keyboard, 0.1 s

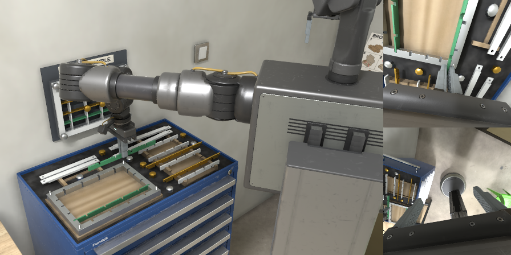R 436 353 1213, 0 100 0, 96 0 -26, 110. L -223 763 1169, 0 100 0, -66 0 75, 4. Base. Camera 850, 1 49 87, 100 -3 0

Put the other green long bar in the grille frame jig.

L> a13 f2 s16 x4
